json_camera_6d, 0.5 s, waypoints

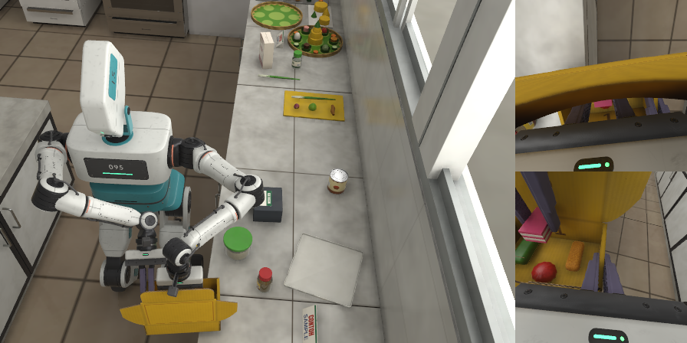R -351 417 1463, 4 99 -11, -100 3 -8, 9. L -228 414 1415, -4 76 65, -100 3 -9, 36. Base. Camera 1434, 5 -68 -73
{"right": {"position": [-0.351, 0.417, 1.463], "rotation": [0.079, -0.111, -0.991, -0.996, 0.032, -0.083], "gripper": 0.009}, "left": {"position": [-0.228, 0.414, 1.415], "rotation": [0.089, 0.652, -0.753, -0.995, 0.030, -0.091], "gripper": 0.036}, "base": [0.000, 0.000, 0.000]}

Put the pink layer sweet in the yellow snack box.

{"right": {"position": [-0.351, 0.417, 1.462], "rotation": [0.067, -0.121, -0.990, -0.997, 0.030, -0.071], "gripper": 0.000}, "left": {"position": [-0.230, 0.442, 1.444], "rotation": [0.088, 0.650, -0.755, -0.995, 0.028, -0.092], "gripper": 0.035}, "base": [-0.001, 0.000, 0.000]}
